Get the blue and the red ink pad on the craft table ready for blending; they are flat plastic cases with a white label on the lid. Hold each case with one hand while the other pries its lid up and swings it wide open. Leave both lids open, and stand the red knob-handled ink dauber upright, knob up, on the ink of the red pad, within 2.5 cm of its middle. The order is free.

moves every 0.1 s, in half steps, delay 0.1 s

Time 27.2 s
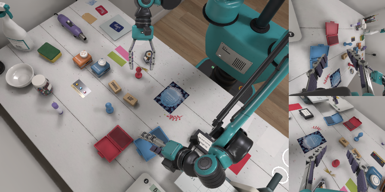C564 R499696381502570429400500497070e552575442 L508690295442568545446426541070e609603337

R485526544502484501500
R495514522503492499500
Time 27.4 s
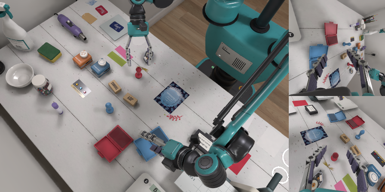C564 R498698385506570428400499492070e549576443 L508688295442568545446426541070e609602337

hold
hold
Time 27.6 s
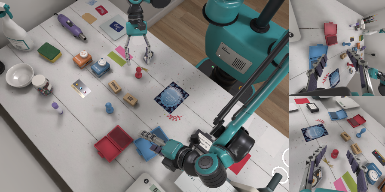C564 R497700387507570429401500489070e546578443 L508688295442568545446426541070e609602337

R503498499 L502496501
hold
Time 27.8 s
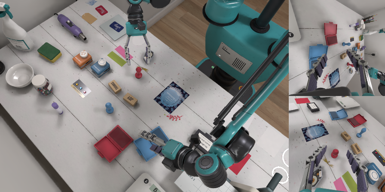C564 R497700387508570429401500489070e546578443 L508688295442568545447426541070e609602337

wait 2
R503498499 L504496500
R504498497 L505496498
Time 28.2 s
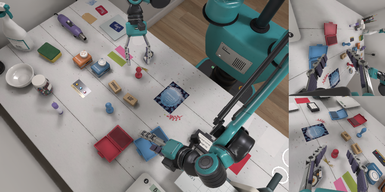C564 R497700387508571429401500489070e546578443 L507688295442568545447426541070e609602337

hold
L503496499
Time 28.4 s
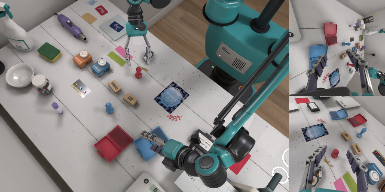C564 R497700387508571430401500489070e546578443 L508688295442568545446426541070e609602337

hold
hold
R502518496
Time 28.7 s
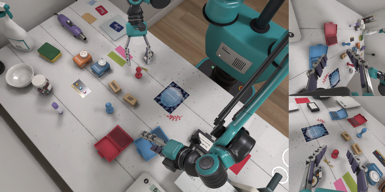C564 R498700386508571430401500489070e546578443 L508688295442568545447426541070e609602337

R501538494
R500550491
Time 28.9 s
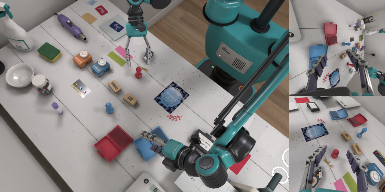C564 R498703386507570429401500489070e544580442 L508688295442568545447426541070e609602337

R500546491
R501532494
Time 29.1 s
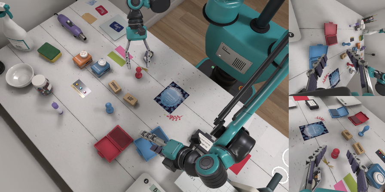C564 R497707385507570429401500489070e540583441 L508688295442568545446426541070e609602337

R502520496
hold
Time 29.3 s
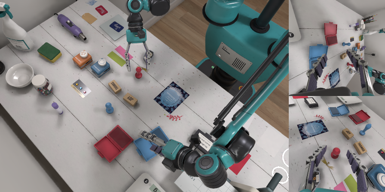C564 R497709385507570429401500489070e538585440 L508688295442568545446426541070e609602337

hold
hold
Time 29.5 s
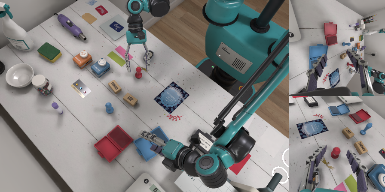C564 R497710385508570429401500489070e537585440 L508688295442568545447426541070e609602337

R503496499500500500460
R503496499500500500460
R503496499500500500460
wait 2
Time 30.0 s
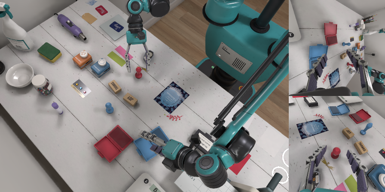C564 R497710384508570429401500489070e537585440 L508688295442568545447426541070e609602337

hold
R502496501500500500462
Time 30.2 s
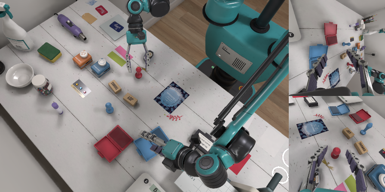C564 R497710384508570429401500489043e537585440 L508688295442568545447426541070e609602337

hold
hold
